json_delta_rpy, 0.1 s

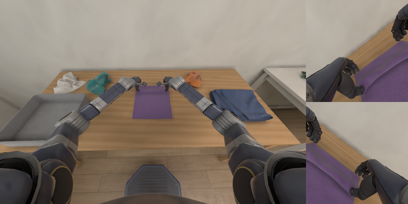R 702 -99 863, 22 9 -97, 97 8 23, 45, tips 15 17 125, 21 76 125, 4 77 126, -13 77 122, -28 79 109. L 702 110 863, 23 -9 -97, -97 9 -24, 45, tips 15 -17 124, 21 -77 125, 4 -77 125, -13 -77 121, -28 -79 109. Base. Head 0 52. Camera 110 0 1426, 62 0 -79, 0 -100 0

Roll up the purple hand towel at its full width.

{"right": {"position": {"x": 0.9, "y": 0.4, "z": -6.0}, "rotation": {"roll": 0.0, "pitch": 2.1, "yaw": -0.3}}, "left": {"position": {"x": 0.0, "y": -0.8, "z": -6.8}, "rotation": {"roll": -0.2, "pitch": 2.0, "yaw": -0.1}, "grip": 0.45}}
